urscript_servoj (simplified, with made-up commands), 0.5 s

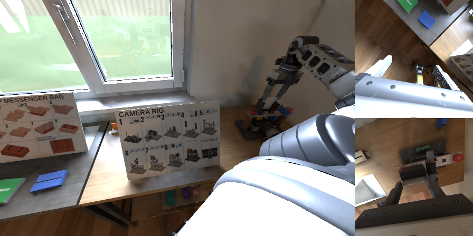R joints 108 106 -90 66 -101 103 -6, 191 -715 245, 1 0 -100, -58 -82 0, 62. L joints 136 65 -118 117 -73 89 48, 391 281 337, 15 0 -99, 0 -100 0, 110. Torso joints 418. Base. Head -40 41. Camera 104 -54 539, 58 -48 -66, -64 -76 0
right: servoj([1.8814, 1.8488, -1.5794, 1.1528, -1.7699, 1.7931, -0.1045])
right: rq_move(111)
left: servoj([2.3792, 1.1265, -2.0556, 2.0337, -1.2743, 1.5594, 0.8372])
left: rq_move(0)
set_torso([0.418])
set_base([0.000, 0.000, 0.0000])
set_head([-0.6999, 0.7196])

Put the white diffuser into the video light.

right: servoj([1.9139, 1.8566, -1.6270, 1.1587, -1.7739, 1.7725, -0.1022])
right: rq_move(119)
left: servoj([2.3788, 1.1230, -2.0550, 2.0323, -1.2733, 1.5593, 0.8388])
set_base([0.000, 0.000, -0.0002])
